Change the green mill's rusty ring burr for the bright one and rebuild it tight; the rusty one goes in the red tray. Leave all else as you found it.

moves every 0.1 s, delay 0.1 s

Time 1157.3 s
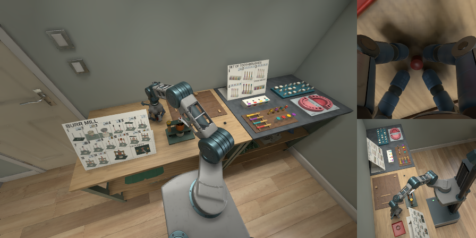C550 R458680404500600500585500552031t500474655i524500655m500524655r475500655e501583355 E485550

Rt500496502
R500501500r498500501
hold
hold
Rt500505500i496500500m500496500r504500500
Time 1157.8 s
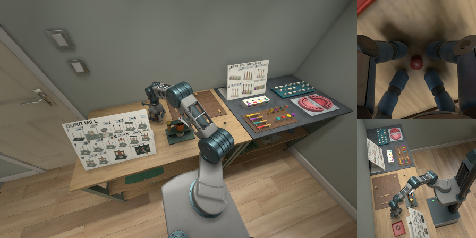C550 R458680404500600500585500552041t500470657i530500657m500530657r470500657e501583356 E485550

R500500500
Rt500505500i496500500r504500500
Rt500505500i496500500m500496500r504500500
Rt500505500i496500500m500496500r504500500
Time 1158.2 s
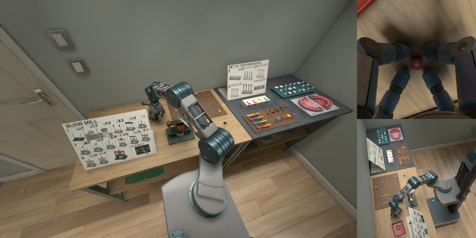C550 R458680404500600500585500552032t500475657i526500657m500526657r474500657e501583356 E485550

Rt500505500i496500500m500496500r504500500
Rt500505500i496500500m500496500r504500500
Rt500505500i496500500m500496500r504500500
Rt500505500i496500500m500496500r504500500
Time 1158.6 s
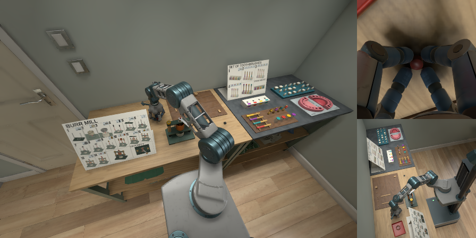C550 R458680404500600500585500552019t500482658i521500657m500521657r479500657e501583355 E485550

Rt500505500i496500500m500496500r505500500
Rt500505500i496500500m500496500
Rt500500499i495500500m500501500r505500500
Rt500502499i499500500m500499499r501500500
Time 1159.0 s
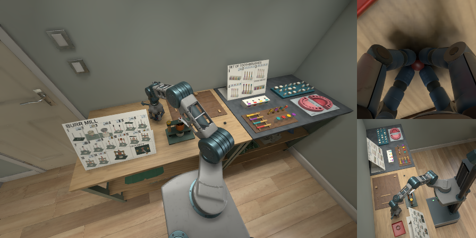C550 R458680404500600500585500552016t500485658i517500658m500520658r483500658e501583355 E485550

Rt500507497i492500496m500490496r508500496
R500499500t500513494i485500491m500482491r515500491
R500488500500501500500t500515492i479500488m500477488r520500488
R501474499500503500500
R502460498500505500500
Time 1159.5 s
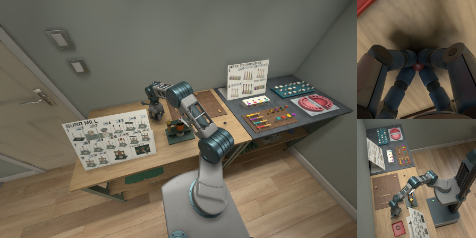C550 R458676404500600500586500551012t500488657i516500657m500518657r485500657e502581354 E485550

R503452497500508500500i481500489
R505448495500509500500m500478488
R509447493500509499500e513479487
R513448490500509499500
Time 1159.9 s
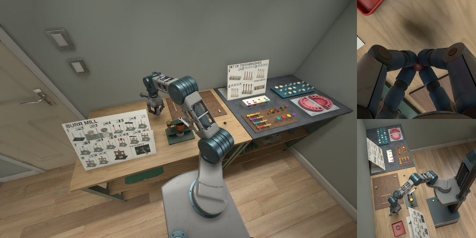C550 R460656403499600501591500541012t500488657i516500657m500518657r485500657e506571349 E485550

R516451487499510500500
R521455483499510500500
R525457480499509499500
R529462475499509499500
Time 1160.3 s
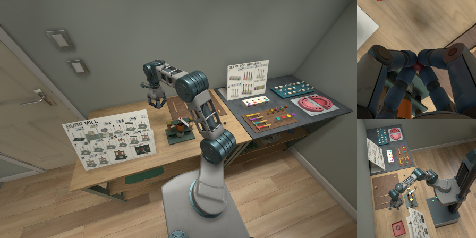C550 R466639398499600501595500530012t500488657i516500657m500518657r485500657e513564343 E485550

R533467472499509500500
R536474470499510500500
R539479469500510499500
R540485467499509499500
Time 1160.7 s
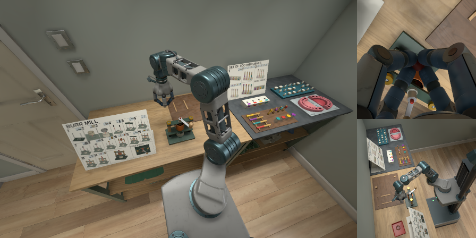C550 R481624385499600501599501515012t500488657i516500657m500518657r485500657e530552328 E485550

R540489466499509500500
R539493468499509500500
R534496472499508499500
R521499483
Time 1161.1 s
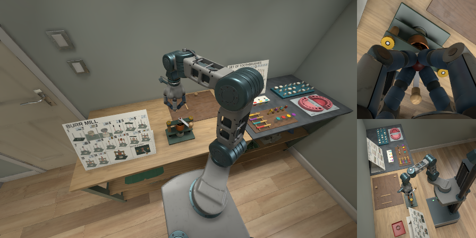C550 R498619371499600501600501502012t500488657i516500657m500518657r485500657e545548314 E485550

Rt500513493i481501488r519501489
R500501500499500500500i481501488r518501489
R499500500i481501489r519501489
Ri481501489r519501489
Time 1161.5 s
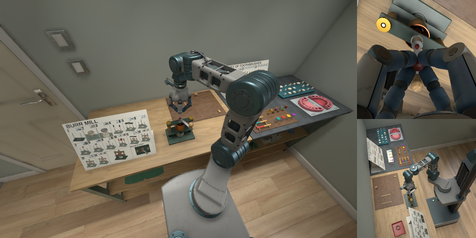C550 R502619368500600500600500499012t500488657i515500656m500518657r485500657e547548313 E485550

Ri481501489r518501489
Ri481502489r518502489
R500506500i481502489r518502489
R501515499i481502489m500477487r518502489
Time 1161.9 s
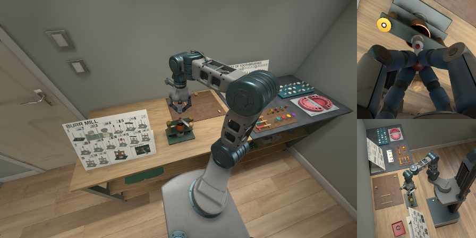C550 R502619368500600500600500499012t500488657i515500656m500518657r485500656e547548313 E485550

R501523499i481502489r518502489
R501525499i481502489r518502489
R501522499i481502489r518502490
R500515499i481502489r518502490
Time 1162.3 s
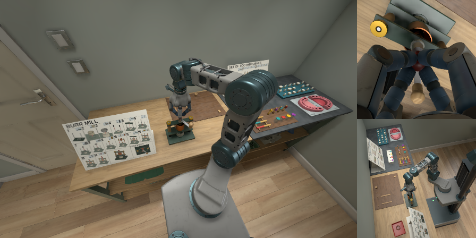C550 R502629368500600500600500499012t500488657i515500656m500518657r485500656e546548314 E485550

R500510500i481502489r518502490
R500507500i481502489r518502490
R501505500i481502489r518502490
Ri481502489r518502490
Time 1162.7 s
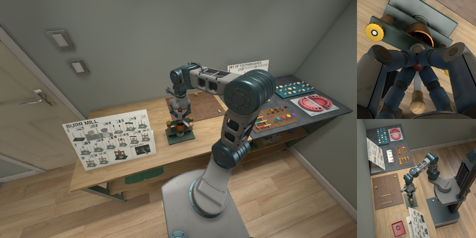C550 R502633368500600500600500499012t500488657i515500656m500518657r485500656e546548314 E485550

Ri481502489r518502490
Ri481502489r518502490
Ri481502489r518502490
Rt500520488i471502481m500467478r528502482
Rt500526482i463502471m500459468r537502472
Ri462502470m500458467r537502471
Ri462502471r537502472
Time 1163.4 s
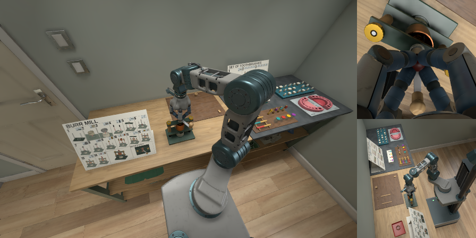C550 R502633368500600500600500499011t500489656i515500656m500518657r486500656e546548314 E485550

R500502499i463502471r537502472
R500505499i463502471r537502472
R500507500i463502471r537502472
R501507500i463502471r537502472
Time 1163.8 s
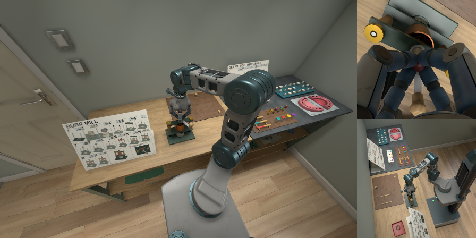C550 R502634368500600500600500499011t500489656i515500656m500518657r486500656e546548315 E485550

Rt500524484i463502471r537502472
R501502499i463503471r537503472
R501499499i463503471r537503472
R501495499i463503471r537503472
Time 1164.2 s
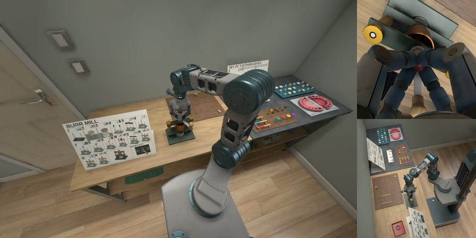C550 R502635368500600500600500499011t500489656i515500656m500518657r486500656e546548315 E485550

R501493499i463503471r537503472
Ri463503471m500458466r537503471
R500497500i463503471r537503471
Ri463503471r537503471
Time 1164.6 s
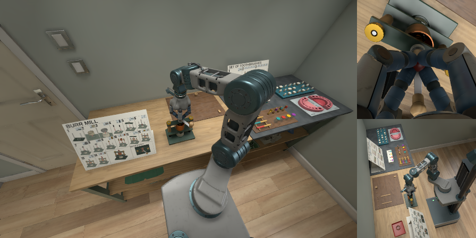C550 R502633368500600500600500499011t500489656i515500656m500518657r486500656e546548314 E485550

Ri463503471r537503471
Ri463503471r537503471
R500500499i463503471m500457466r537503471
R500503499i463503471r537503471
R501505500i463503471r537503471e502503502
R501507500i463503471r537503471
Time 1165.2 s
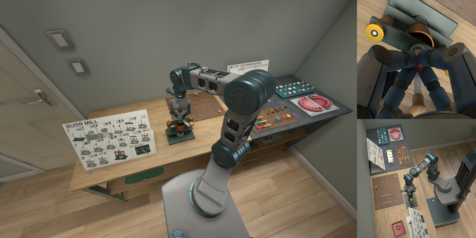C550 R502634368500600500600500499011t500489656i515500656m500518657r486500656e546549315 E485550

R501505499i463503471r537503471
Rt500524485i463503471r537503471
Ri463503471m500457465r537503471
Ri463503471r537503471
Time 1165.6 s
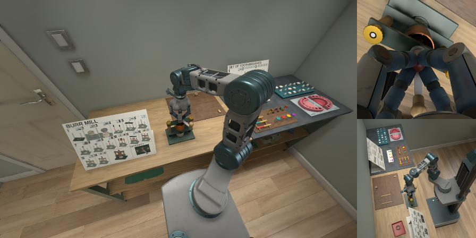C550 R502634368500600500600500499011t500489656i515500656m500518657r486500656e546549315 E485550

Ri463503471r537503471
R501502499t500512493i479502488m500476486r520502488
R501500499t500501500i500500501m500500501r501500500
R501499499t500498500i502500500m500502500r498500500
Rt500496499i504500499m500504499r496500499
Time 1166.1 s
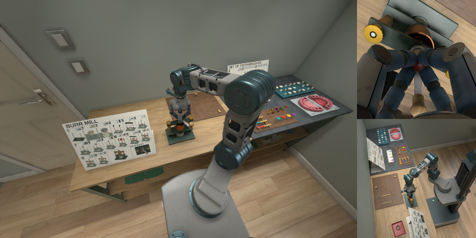C550 R502634368500600500600500499015t500486657i517500657m500520658r484500657e546549315 E485550

R501495500t500488499i510500499m500510499r490500499
R500485500t500473499i525500499m500522499r477500500
R500479500500494500500t500467500i534500500m500530500r468500501
R500479500500482500500t500468501i533500501m500531500r467500501
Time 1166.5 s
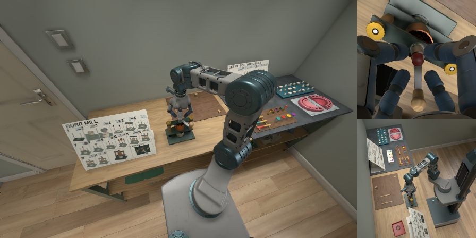C550 R502629368500600500600500502061t500460657i539500657m500540657r463500657e547548314 E485550

R500481501500468500500i520500501m500519500
R501484501500455500500
R502485501500447500500m500503500
R503485502500444500500
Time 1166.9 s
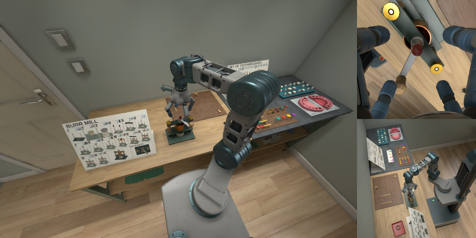C550 R502622368500600500586500550098t500441657i559500658m500558657r442500657e548548313 E485550

R503486502500444500500
R504487503500444499500
R506487504500444499500
R508488505500444500500
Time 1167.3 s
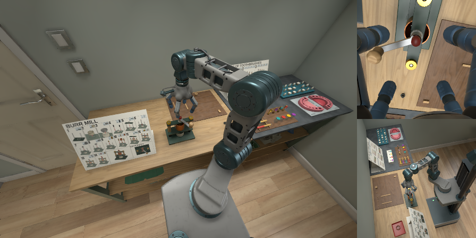C550 R504616369500600500521500598099t500441657i559500658m500559657r441500657e548548312 E485550

R509490506500444500500
R510491506500444500500
R510492507500444500500
R511493508500444500500
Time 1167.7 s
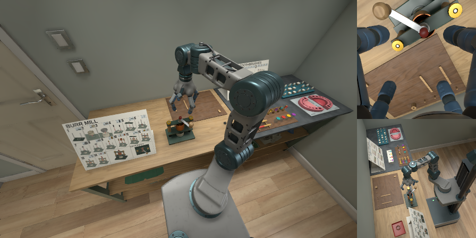C550 R508611372499600500435500576099t500441657i559500658m500559657r441500657e550548313 E485550

R512495508500445499500
R512497508501444499500
R512498508501444500500
R512498508500444500500
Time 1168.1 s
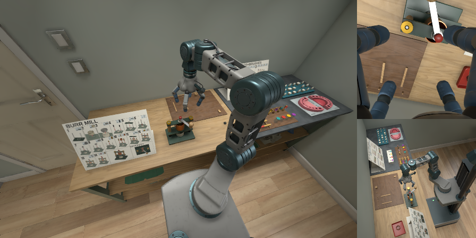C550 R514610376500600500400500504099t500441657i559500658m500559657r441500657e551549314 E485550

R511500507500450500500
R509500506500460500500
R506500503500474500500
hold
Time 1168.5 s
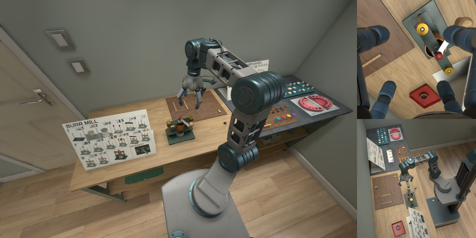C550 R518610378500600500415499447099t500441657i559500658m500559657r441500657e552549315 E485550

hold
R500499500501500500500
hold
R500500500
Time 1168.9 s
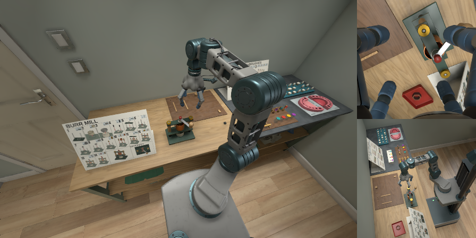C550 R518610378500600500417500445099t500441657i559500658m500559657r441500657e552549315 E485550

hold
hold
hold
hold
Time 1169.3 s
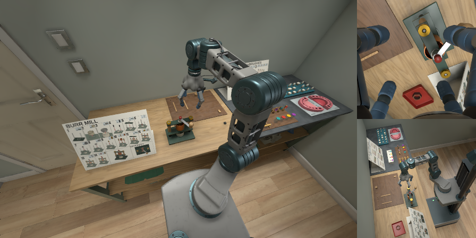C550 R518610378500600500416500445099t500441657i559500658m500559657r441500657e552549314 E485550

hold
hold
hold
hold
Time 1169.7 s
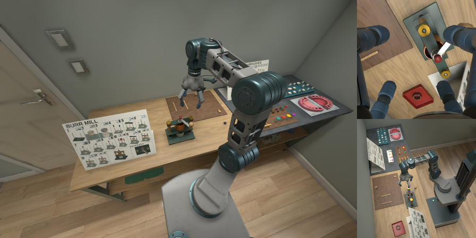C550 R518610378500600500416500445099t500441657i559500658m500559657r441500657e552549314 E485550

hold
hold
hold
hold
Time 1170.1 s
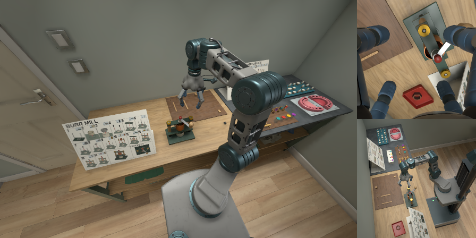C550 R518610378500600500416500445099t500441657i559500658m500559657r441500657e552549314 E485550

done
